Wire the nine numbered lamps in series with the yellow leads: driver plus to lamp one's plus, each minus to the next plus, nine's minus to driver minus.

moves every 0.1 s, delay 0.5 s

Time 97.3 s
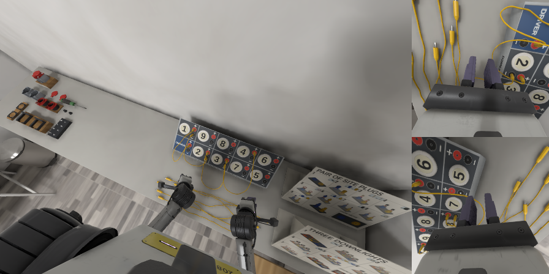C569 R556689237552576538516535408020e537645139 L467700267475587543540469586020e424649187 E520569

R486529475492501483500 L463511495500496519500
R491529481493501484500 L463511495500496519500
R497527490494500487500 L468514497499496519500
R501523495495500491500 L476518498499496518500
R503516498 L485521499499497515500
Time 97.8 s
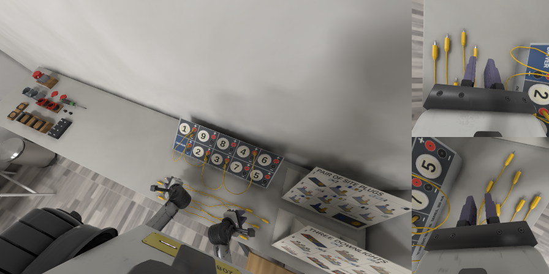C569 R547704222574561527523514404020e527642136 L448705264444573539542484589020e421649188 E520569

R502509499499501499500 L491521500500498510500
L496516500500499505500
R500501500500500500500 L498508501
L499503500
R500500499 L500501500
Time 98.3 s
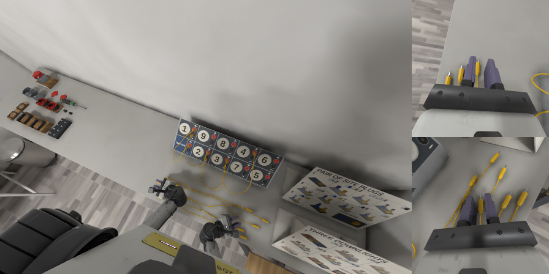C569 R545717216586547522524500403020e524646144 L433713262421551534539498592020e421651192 E520569

hold
hold
hold
hold
R501502503500502500500 L500501501500500500505
